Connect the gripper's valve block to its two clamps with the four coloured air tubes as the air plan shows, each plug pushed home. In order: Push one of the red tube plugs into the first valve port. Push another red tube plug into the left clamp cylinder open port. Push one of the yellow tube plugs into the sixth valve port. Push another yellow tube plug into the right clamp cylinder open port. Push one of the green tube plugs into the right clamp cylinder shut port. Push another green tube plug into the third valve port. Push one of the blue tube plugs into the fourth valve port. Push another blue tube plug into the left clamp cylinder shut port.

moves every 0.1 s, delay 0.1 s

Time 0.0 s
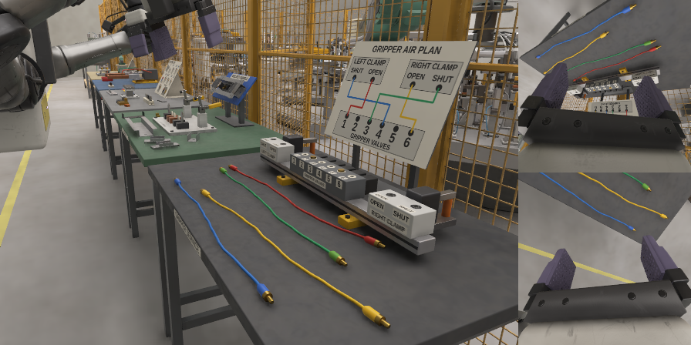C518 R470505436529595513587480456094e419497367 L427511530520596481525513596094e397498611

hold
B502500496
B506500485
B512500469
B519500455
B524501443
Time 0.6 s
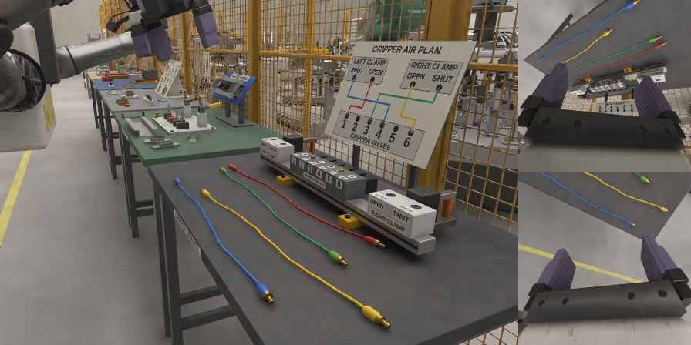C518 R469505430529595511585480451094e415497365 L432511526519596480531513594094e404498610

B528503434
B530504427
B531505425
B530507427
B527508433
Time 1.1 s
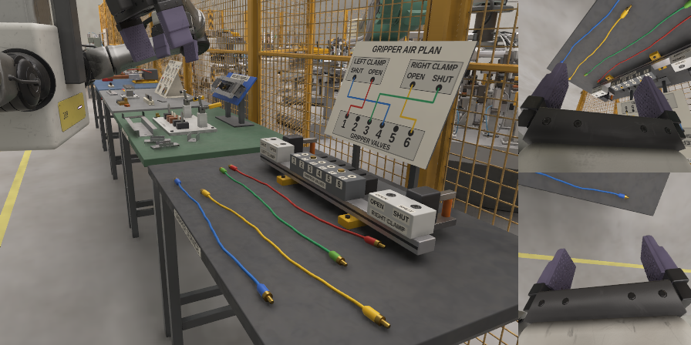C518 R462505407531595504570480431094e395497358 L450511510513596476554513583094e443498598

B523508442
B518507452
B513506465
B507504481
hold
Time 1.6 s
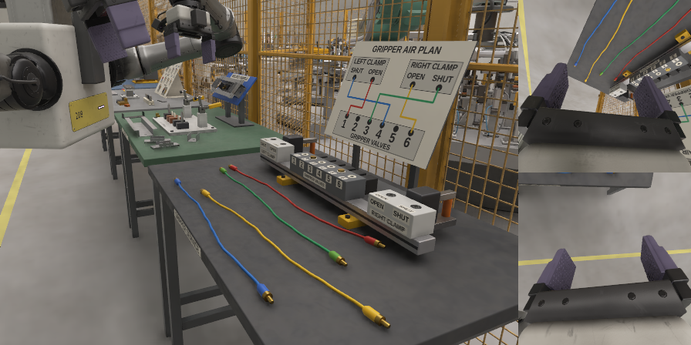C518 R453505395532595498556480420094e376497358 L460511498509596474568513572094e471498584

hold
hold
hold
hold
hold
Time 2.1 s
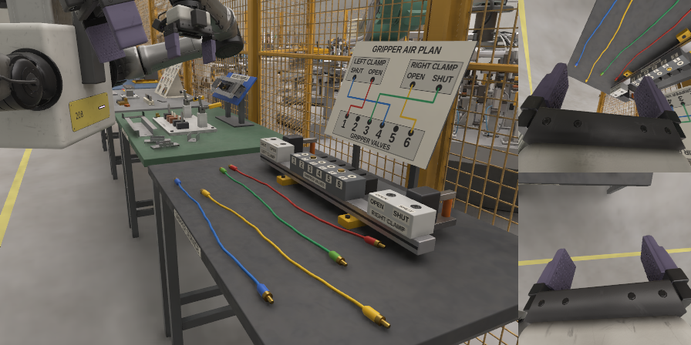C518 R453505395531595498556480420094e375497358 L460511498509596474568513572094e472498584

L499500499
L497501498499501502500
L495502497498502504500e500501501
L492502496498503506500e499498502
L488502494497504508500e499497502
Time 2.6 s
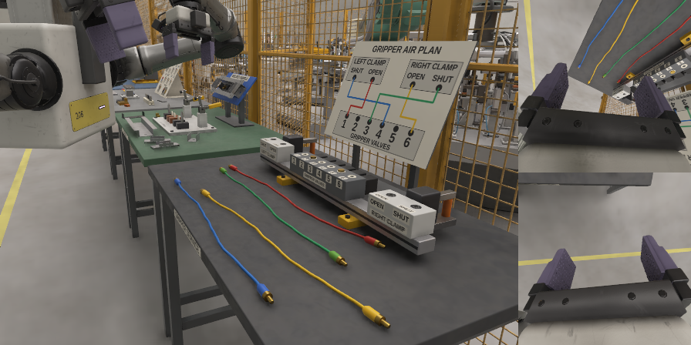C518 R453505395531595498556480420094e375497359 L458512497505596472569517571094e472498584

L485502492496504510500e499497502
L483502491495504512500e499498503
L481501490493505514500e499499503
L479499489492504517500e499499504
L478497488491503519500e498497504
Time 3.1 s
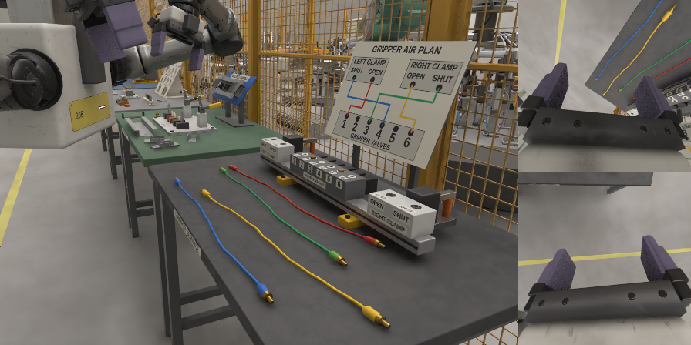C518 R453505395531595498556480420094e375497359 L449513492482592464568538563094e471497585

L478494486490502520500e498497504
L479490485489501522500e499499503
L481486483488499523500e499499504
L484483482487495525500e498498505
L490480480487492526500e498498506
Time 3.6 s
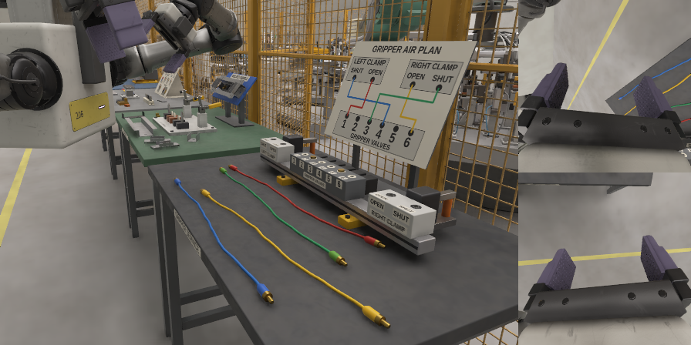C518 R453505395531595498556480420094e375497359 L438508484450569448547572551094e471496587

L497477479487489527500e498498506
L506475478487485527500e498498506
L516475478487482527500e497496507
L527478478488478526500e497497507
L538483479491473526500e497497507
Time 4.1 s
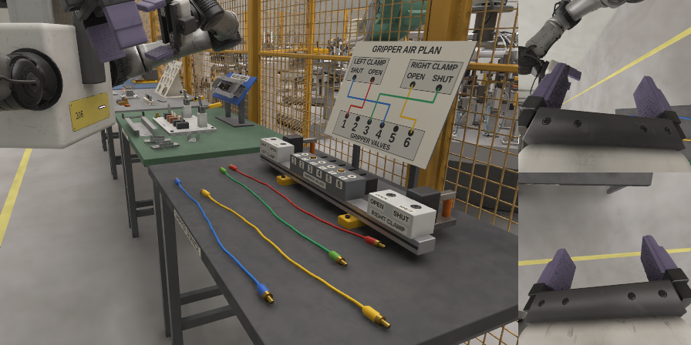C518 R453505395531595498556480420094e375497359 L441496473443526422494593536094e469494590

L547489482493470525500e498499507
L557497487496467524500e497497507
L564508493500465523500e497497507
L569518501503463522500e497498506
L571529510507461521500e496496508
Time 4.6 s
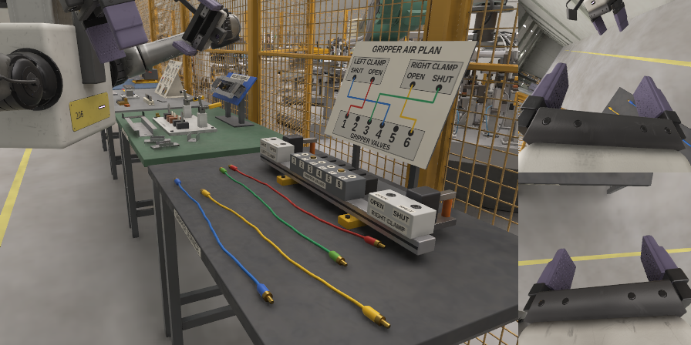C518 R453505395531595498556480420094e375497359 L473495466497504400438578505094e468492594

L570540520511461521500e496496507
L564548530515462520500e496496508
L557555540519463520500e497498506
L547560549523464520500e497498507
L535562557525467520500e496496506
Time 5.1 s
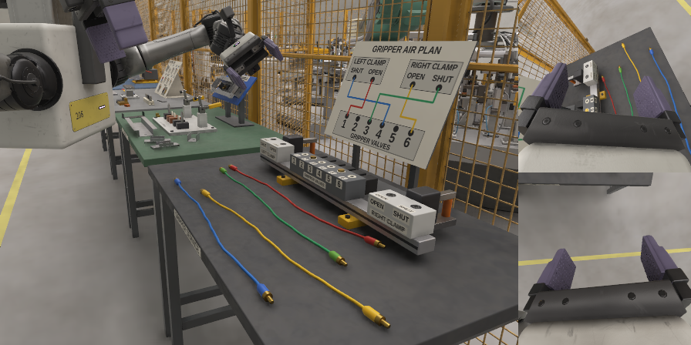C518 R453505395531595498556480420094e375497359 L505521484552541425420555474094e466491598

L522561563526469521500e496495506
L510557567528472522500e496495506
L499552568529475523500e497496504
L489545568528478523500
L480536565527481523500
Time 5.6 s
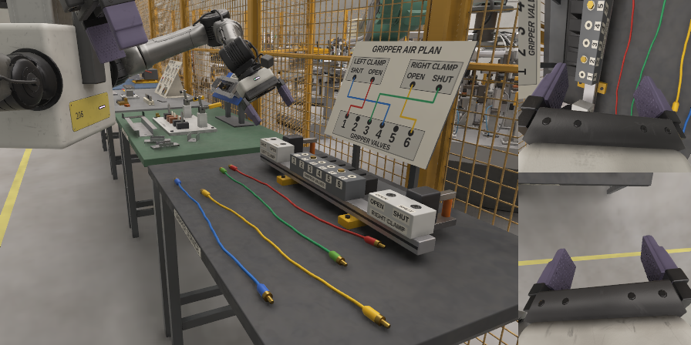C518 R453505395531595498556480420094e375497359 L509548515552582478419541458094e464490601

L473529562527484524500
L469521557525486524500
L467513551523488524500
L467507545521490523500
L468502539519491522500
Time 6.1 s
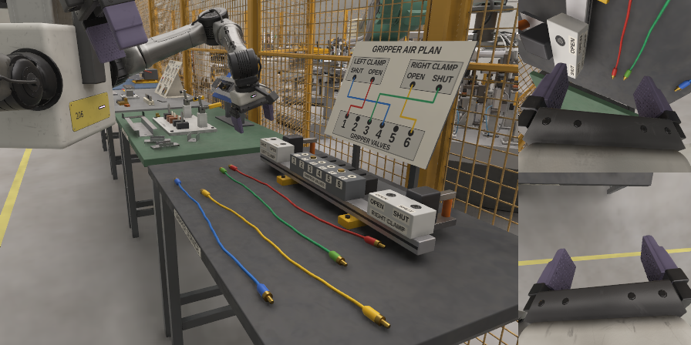C518 R453505395531595498556480420094e375497359 L492560547508595531416523451094e462489605

L470498534517493521500
L473494528514494520500
L476493523512495518500
L480492519510496515500e498497501
L484493515508497513500e499497500
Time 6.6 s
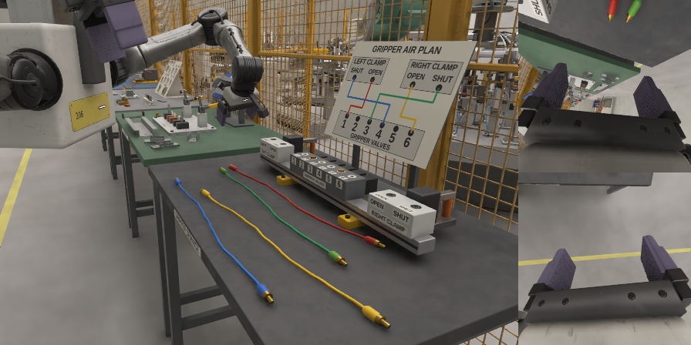C518 R453505395531595498556480420094e375497359 L479558561475582551416508446094e461489607

L488493511506498510500
L491495508505499508500
L494496505503499505500
L497498503502499503500
hold
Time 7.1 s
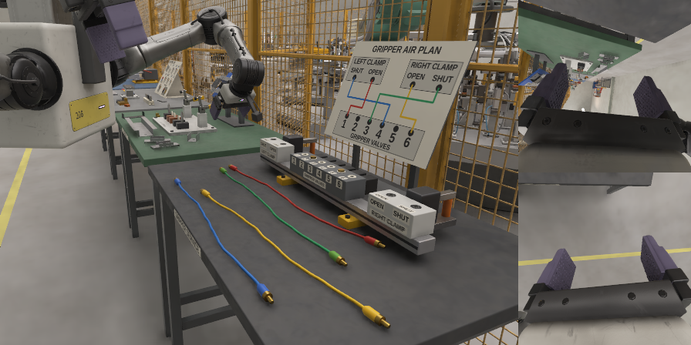C518 R453505395531595498556480420094e375497358 L474555566461573557417500444094e461488607

hold
L500500499
hold
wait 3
R501501501502499499500
R503503503505498499500
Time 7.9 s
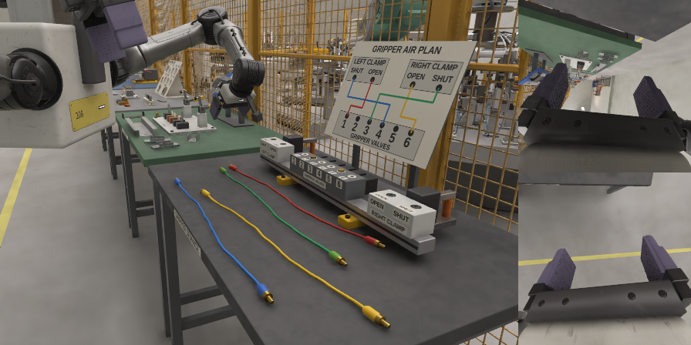C518 R453505395531595498556480420094e375497359 L474555565461572557417500444094e461488607

R505504505508497498500e497507498
R507505507511496497500e498509498
R509505509514495495500e498514497
R511505511517494494500e499516497
R513504513519494493500e500517497
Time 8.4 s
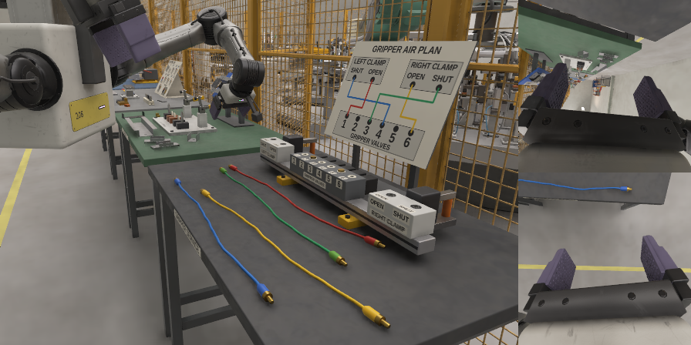C518 R457507398536591518561492421094e375501357 L474555565461572557417500444094e461488607

R515502515522494492500e502519497
R518500516524494490500e503522497
R521497516527494488500e505526497
R523493515529496487500e508529496
R526488514531497486500e509530499
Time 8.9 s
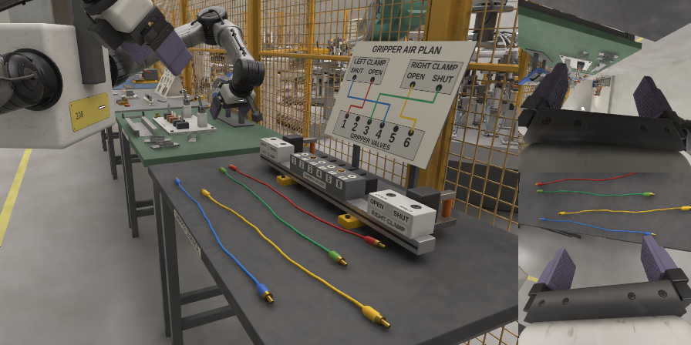C518 R466507406546567558570513430094e375512356 L474555565461572557417500444094e461488607

R529485512532499486500e513531499 Le500500500
R533483508532502486500e516530500
R537482505533505486500e520531502
R541483501534507488500e523530504
R544486497534510490500e527527506
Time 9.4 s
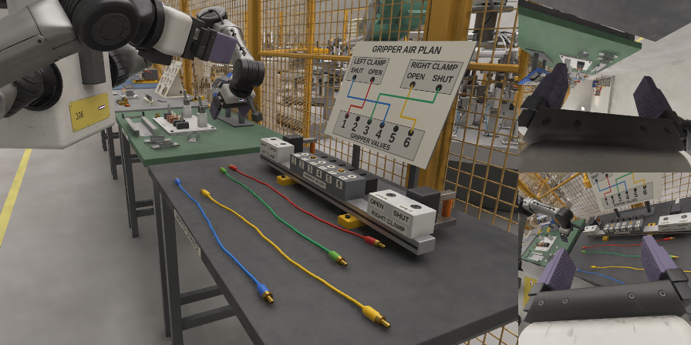C518 R485498411559506580574536443094e385530356 L474555565461572557417500444094e461488607

R548490494532512493500e528523507
R552497493531515497500e532522509
R555504494528516502500e536518511
R557513497525517506500e536514512
R558521502521518510500e538510514
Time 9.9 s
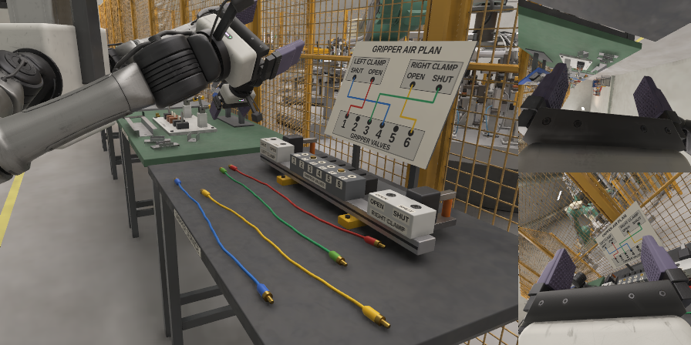C518 R512498409577467554561563451094e403540362 L474555565461572557417500444094e461488607

R557529508517518514500e540506516
R554535514513518517500
R553545520509518522500
R546548525504516524500e541493521
R537548527499514525500
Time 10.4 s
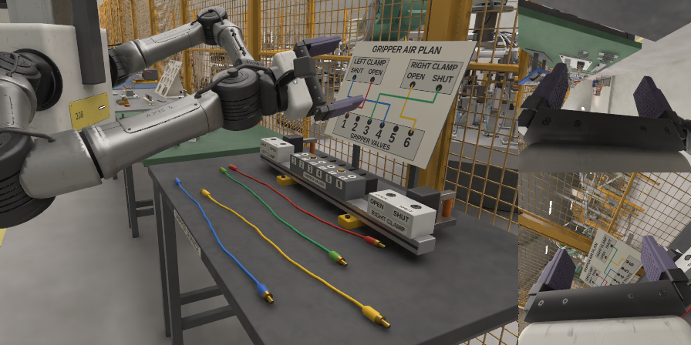C518 R540517417597488521521586453094e424541371 L474555565461572557417500444094e461488607

R528549529494513526500
R520548529491512526500
R512545526488511526500e530481521
R505540522486509526500e527476520
R499534516484509524500e526475521
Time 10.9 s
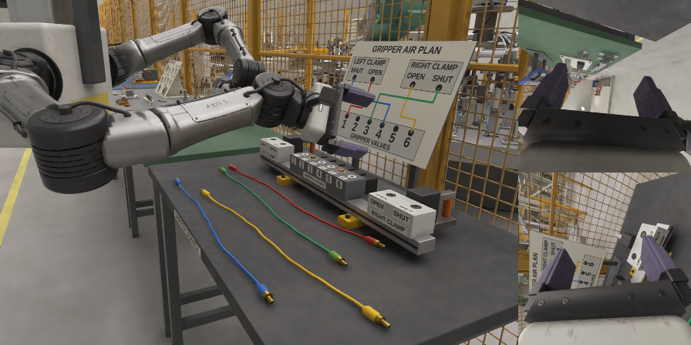C518 R549539430595530501476577441094e438535381 L474555566461572557417500444094e461488607

R495530513484508523500e523478521
R491524509483507522500e520478520
R489518505483507520500e517477519 Le500500500
R488513501484507518500e515478518 Le500500500
R488509499485506516500e512480516 Le500500500
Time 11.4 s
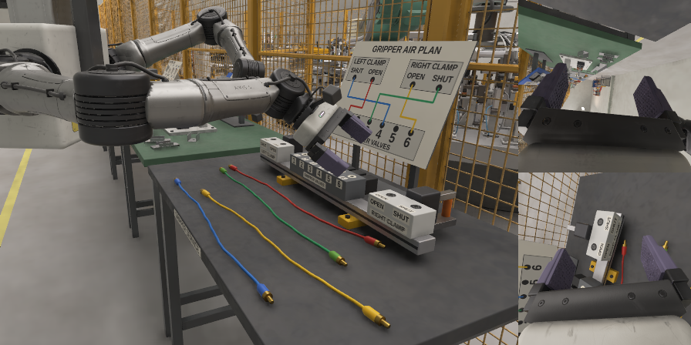C518 R545553435573562472441537428094e451520393 L474555565461572557417500444094e461488607

R487505497486505515500e510483514
R488502496488505513500e508484513
R490500496490504510500e506487510
R492501497492504508500e505491509
R494498498494503506500e504489508
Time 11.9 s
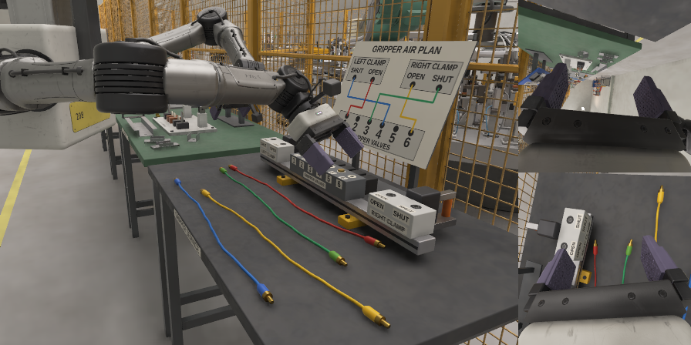C518 R539554433556568452430508429094e455513399 L474554565461572557417500444094e461488607

R496500498496502504500
hold
hold
hold
hold
R502506502500500500460 L501506501500500500460
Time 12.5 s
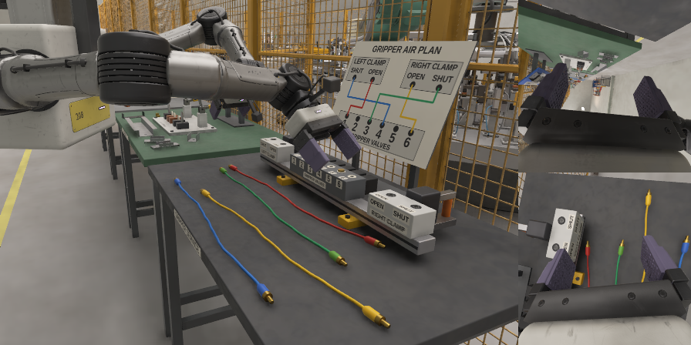C518 R538554432553568449429503430094e455511400 L474555565461572557417500444094e461488607

R505513503500500500460 L502512502500500500460
R510524506500500500460 L503523503500500500460
R514533508 L504532503e508516497
R518542510500500500460 L505542504500500500460e510521495
R520547511 L506547505500500500460e511527494
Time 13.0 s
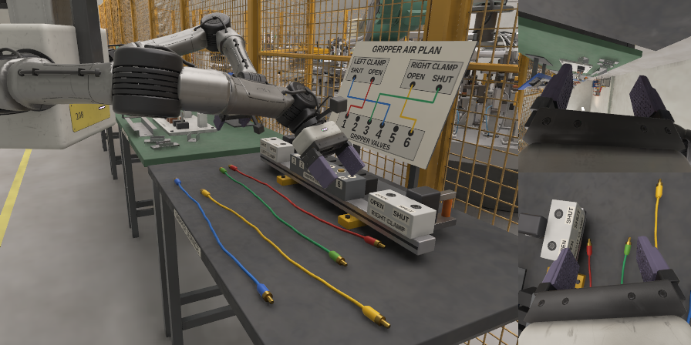C518 R544568436553568449429503430073e459519407 L476568567461572557417500444073e464495606

R519546512 L506546505500500500460e509526496
R516538510 L505538505500500499464
R512527507 L504527503
R507518504 L503517501
R503509502 L501508500499501500500
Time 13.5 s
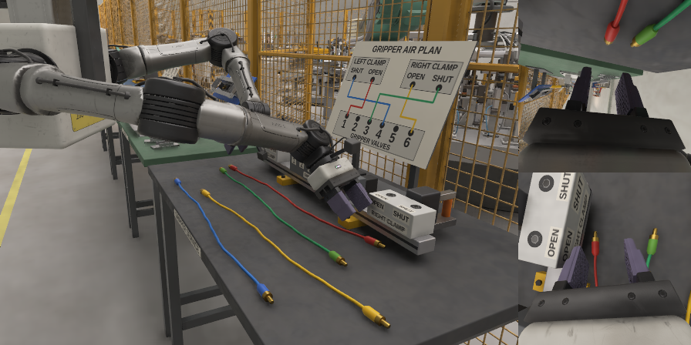C518 R552586440553568449429503430051e464530418 L478586569461572557417500444028e468506603

R501502500
hold
hold
R501505500499501500500 L500505500
R502511501499504500500 L499511500
R502519502500506500500 L498519501500501500500
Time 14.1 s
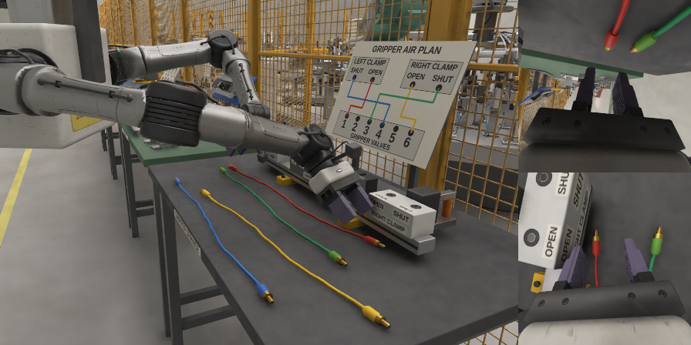C518 R552587440552567448428503431051e464532421 L478588569462573557417500444028e468508603

R503523503500507500500 L498524501
R502522502500506500500 L498524500500501500500
R501518501 L499519500
R500512500 L500513500e501515500
R500508500 L500508500e499513504
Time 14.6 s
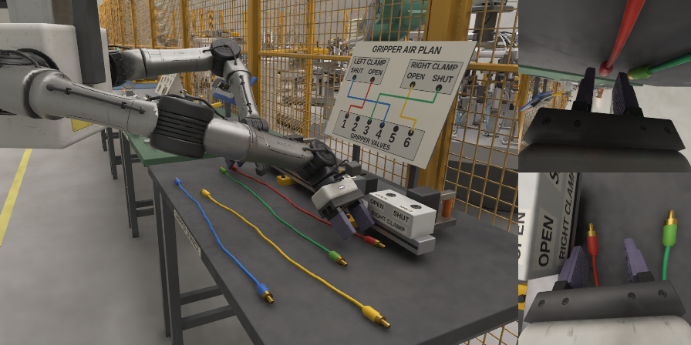C518 R553597441547567443422503438051e465538428 L477598569462572558416500445028e469514602

Le499507503
L500501500
hold
hold
R498500498500500500478
